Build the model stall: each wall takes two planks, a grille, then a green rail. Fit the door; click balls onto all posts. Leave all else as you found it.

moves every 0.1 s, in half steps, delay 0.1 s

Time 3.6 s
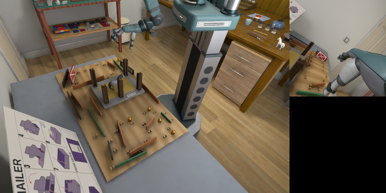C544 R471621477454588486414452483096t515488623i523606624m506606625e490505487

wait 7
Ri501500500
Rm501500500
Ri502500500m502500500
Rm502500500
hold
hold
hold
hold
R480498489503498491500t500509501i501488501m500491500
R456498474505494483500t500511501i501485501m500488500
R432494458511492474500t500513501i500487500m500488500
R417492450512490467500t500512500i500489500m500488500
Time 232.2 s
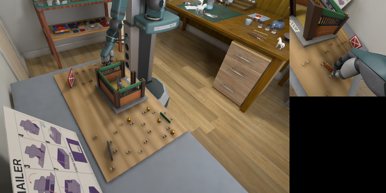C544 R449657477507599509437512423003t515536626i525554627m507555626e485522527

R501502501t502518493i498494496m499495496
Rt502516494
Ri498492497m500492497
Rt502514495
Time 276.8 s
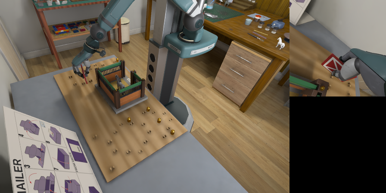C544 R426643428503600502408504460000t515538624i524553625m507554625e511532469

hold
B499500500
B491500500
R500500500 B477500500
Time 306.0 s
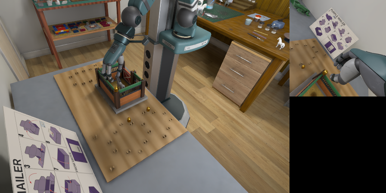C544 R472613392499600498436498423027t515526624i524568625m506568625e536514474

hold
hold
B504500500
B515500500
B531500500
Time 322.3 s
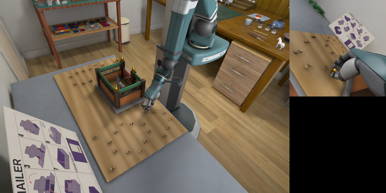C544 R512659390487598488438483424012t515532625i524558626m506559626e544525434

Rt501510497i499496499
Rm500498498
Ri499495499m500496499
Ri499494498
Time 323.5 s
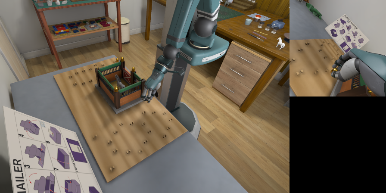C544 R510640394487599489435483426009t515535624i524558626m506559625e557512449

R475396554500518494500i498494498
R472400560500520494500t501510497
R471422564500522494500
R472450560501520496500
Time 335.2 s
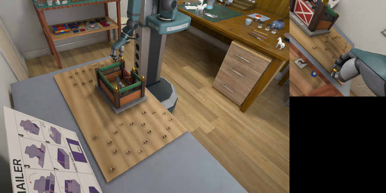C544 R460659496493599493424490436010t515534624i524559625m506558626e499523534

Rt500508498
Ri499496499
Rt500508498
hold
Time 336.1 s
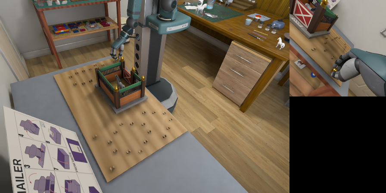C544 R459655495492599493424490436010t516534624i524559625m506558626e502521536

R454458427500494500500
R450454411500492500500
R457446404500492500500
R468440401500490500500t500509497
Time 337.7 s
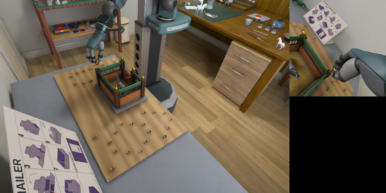C544 R445621429496600493441492420010t516534624i524559625m506558626e506528521

hold
hold
R499510501
R499520501497502500500
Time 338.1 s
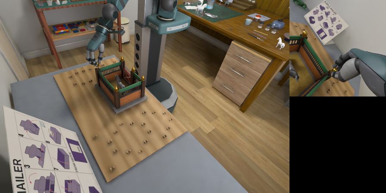C544 R445622428496600493441492419010t516534624i524559625m506558626e506529520

R499522501
R500518500
hold
R501504501
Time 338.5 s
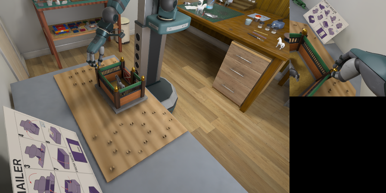C544 R445626428496600491441491420010t516534624i524559625m506558626e505531519

hold
hold
R500508500t500510498
R500514500t500513496i499494498m500493497
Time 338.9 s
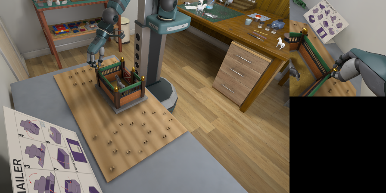C544 R445626428496600491441490420010t516534624i524559625m506558626e505530519

Rt500515496i499493498m500492497
Rt500516495i499492498
Rt501518493i498492497m499491496
Ri498492497
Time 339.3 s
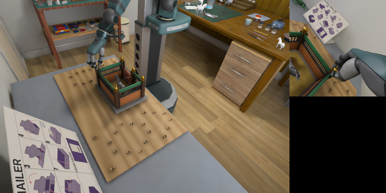C544 R445627428495599491441490420008t515535624i524558625m506558625e504531519

hold
R500502500t501517494i498491497
R500498500
R499496499
R499494499t501513496i498492497m500493497
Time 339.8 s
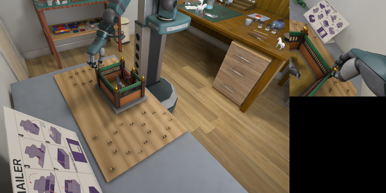C544 R445627428496600492441491420007t515536624i524559625m506557625e504531519

Rt501511497i499494498m500494498
Rt501513496i499493498
R500496500t501516495i498492497m500493497
Rt501518494i498491497m500492496
Rt501513496i498493498m500494497
Rt500504499i500498499m500498499
Rt500499500i500501500m500501500
Rt500497500i500503500m500503500
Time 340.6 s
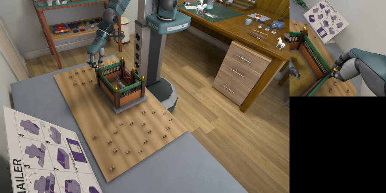C544 R445627428496600492441491420009t515534624i524559625m506558626e505531519

Rt500495500i500505500m500505500
Rt500492500i500509500m500510500
Ri500506500m500508500
Rt500496500
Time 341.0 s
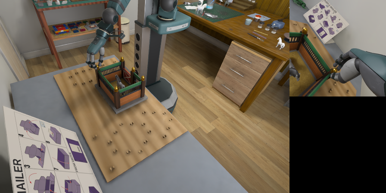C544 R445627428496600491441490420023t515528625i524566625m506565626e505531519

Rm501501500
Rt500501500
R500496500
R501472501
R504446507t500495500i499505500m500505500
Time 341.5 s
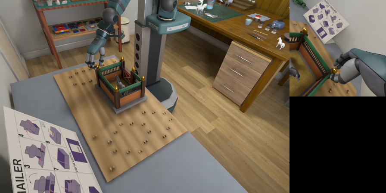C544 R445626428496600492441491420026t515526625i524567625m507568626e505531519

R520430531503500500500t500483500i499517500m500517500
R540428559504500499500t500479500i500521500m500520500
R557442584506500497500m500516499
R566458598506500497500
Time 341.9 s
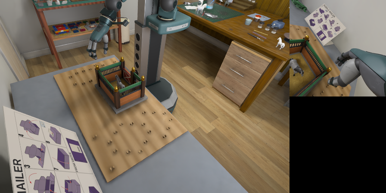C544 R452611439496600493441492420064t515508625i524587626m507587626e513518531

R569468604507500496500
R570468605507500496500
R570468603507500496500t500499500
R565470597507500496500
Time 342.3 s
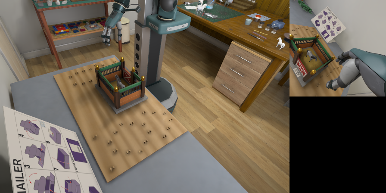C544 R467604460498600496441496420070t515505625i524589625m507589625e526507549

R552478579507500496500
R537486556
R520492528
R507498510
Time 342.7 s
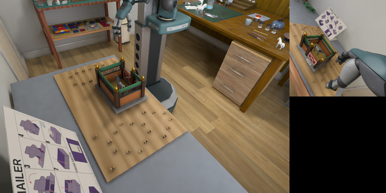C544 R475600473500600499441499420070t515504625i524589625m507589625e534504560

hold
hold
hold
hold
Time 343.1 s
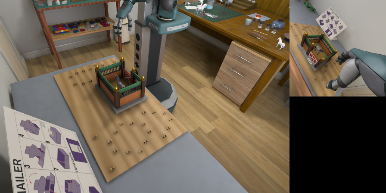C544 R475601473500600500441500420070t515504625i524589625m507589625e534504560

hold
hold
hold
hold
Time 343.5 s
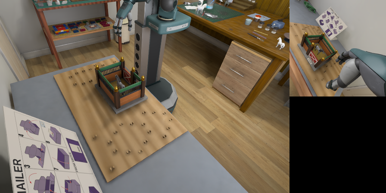C544 R475601473500600500441500420070t515504625i524589625m507589625e534504560

hold
hold
hold
hold
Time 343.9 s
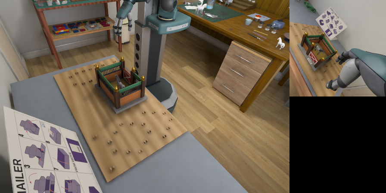C544 R475601473500600500441500420070t515504625i524589625m507589625e534504560

done
